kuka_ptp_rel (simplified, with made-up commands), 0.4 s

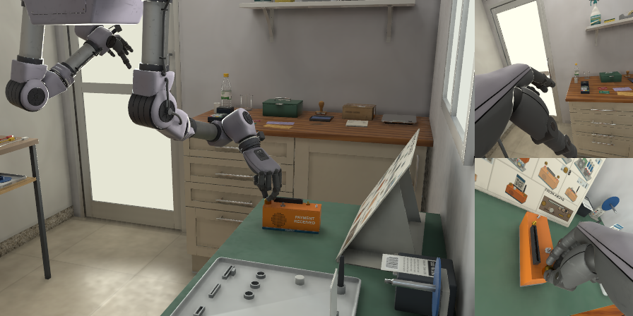R joints -11 -4 84 -40 -84 110, 297 -355 95, 0 -1 -100, -22 -98 1, 8, tips 16 35 124, 21 59 126, 5 59 125, -11 40 66, -27 38 59. L joints -15 9 140 -18 -62 56, 438 332 452, 62 -12 -77, -64 -66 -41, 96, tips 15 13 123, 26 -106 124, 5 -107 125, -16 -106 122, -40 -102 103. Torso joints 711. Base. Camera -820 -1014 550, 80 55 -26, 56 -83 -1

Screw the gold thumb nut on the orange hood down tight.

R: PTP_REL {A1 -4.79, A2 0.32, A3 5.36, A4 -1.84, A5 8.90, A6 -12.93}
R: GRIP(13.7)
R: SET_thumb({thumb_x -1.0, thumb_y -1.0, thumb_z 0.0})
R: SET_index({index_x 0.1, index_y 1.2, index_z -0.1})
R: SET_middle({middle_x 0.0, middle_y -3.8, middle_z -1.3})
L: PTP_REL {A1 0.03, A2 -0.16, A3 -0.05, A4 -0.03, A5 0.06, A6 -0.11}
